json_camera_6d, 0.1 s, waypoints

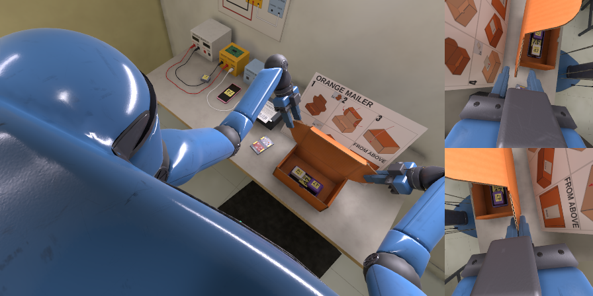R 512 101 732, -39 10 92, 67 -65 35, 6. L 273 -104 811, 43 74 51, -68 64 -36, 40. Base. Camera 1675, 0 -49 -87
{"right": {"position": [0.512, 0.101, 0.732], "rotation": [-0.629, -0.754, -0.187, 0.673, -0.649, 0.354], "gripper": 0.006}, "left": {"position": [0.273, -0.104, 0.811], "rotation": [0.591, 0.194, -0.783, -0.680, 0.641, -0.355], "gripper": 0.040}, "base": [0.000, 0.000, 0.000]}

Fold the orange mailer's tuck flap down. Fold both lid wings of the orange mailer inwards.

{"right": {"position": [0.512, 0.101, 0.731], "rotation": [-0.629, -0.754, -0.192, 0.672, -0.651, 0.354], "gripper": 0.000}, "left": {"position": [0.289, -0.076, 0.830], "rotation": [0.623, 0.243, -0.743, -0.676, 0.646, -0.355], "gripper": 0.000}, "base": [0.000, 0.000, 0.000]}
